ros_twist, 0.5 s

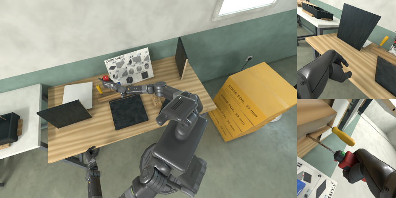R 755 -243 972, 78 -63 -5, 63 78 -1, 0, tips 13 34 120, 20 51 122, 5 44 119, -12 49 121, -28 102 103. L 484 249 856, 18 -80 -58, -98 -21 0, 9, tips 15 -30 125, 15 -63 126, 7 -44 74, -10 -40 66, -21 -39 60. Base. Camera -9 274 2033, 28 -43 -86, -85 -52 -2

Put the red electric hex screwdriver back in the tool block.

right_twist: {linear: {x: 0.002, y: 0.001, z: -0.067}, angular: {x: -0.01, y: 0.00, z: 0.00}}
right_gripper: {position: 0.000}
right_thumb: {thumb_x: 0.002, thumb_y: 0.005, thumb_z: -0.007}
right_index: {index_x: -0.001, index_y: 0.002, index_z: 0.003}
right_middle: {middle_x: 0.000, middle_y: 0.000, middle_z: 0.000}
right_ring: {ring_x: 0.001, ring_y: -0.003, ring_z: -0.001}
right_little: {little_x: 0.000, little_y: -0.009, little_z: 0.004}
left_twist: {linear: {x: 0.001, y: -0.001, z: -0.001}, angular: {x: 0.00, y: 0.00, z: 0.00}}
left_gripper: {position: 0.009}
left_thumb: {thumb_x: 0.000, thumb_y: 0.000, thumb_z: 0.000}
left_index: {index_x: 0.000, index_y: 0.000, index_z: 0.000}
left_middle: {middle_x: 0.000, middle_y: 0.000, middle_z: 0.000}
left_ring: {ring_x: 0.000, ring_y: 0.000, ring_z: 0.000}
left_little: {little_x: 0.000, little_y: 0.000, little_z: 0.000}
cmd_vel: {linear: {x: 0.000, y: 0.000}, angular: {z: 0.000}}
